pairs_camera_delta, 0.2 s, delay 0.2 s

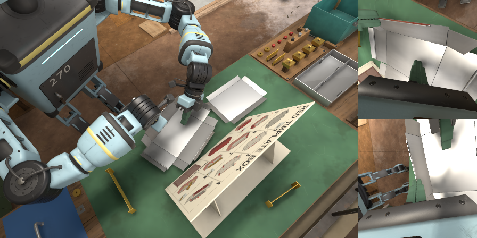R -94 7 771, 0 14 99, 79 61 -8, 0. L 21 9 817, -23 80 55, 57 -35 74, 0. Base. Camera 725, -10 -50 -86

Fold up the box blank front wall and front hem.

R: position x=+5 y=+6 z=+2 rotation rx=+16.8 ry=-19.5 rz=+10.7 grip=+11 | L: position x=+2 y=+8 z=+15 rotation rx=+1.0 ry=+0.1 rz=-0.3 grip=+1 | base forward=+0 left=+0 turn_left=+0.0
